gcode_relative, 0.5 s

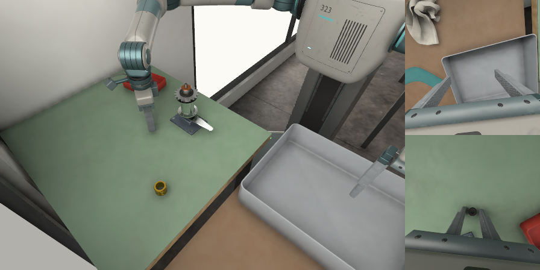R 678 -294 865, 1 0 -100, -43 -90 0, 39. L 542 365 1022, 0 0 -100, 0 -100 0, 128. Base. Camera 927 256 1459, -44 -49 -75, -74 67 -1

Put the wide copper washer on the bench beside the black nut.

T1 G91 G1 X-2.6 Y1.6 Z54.1 A-0.1 B0.1 C-11.4 S46.7
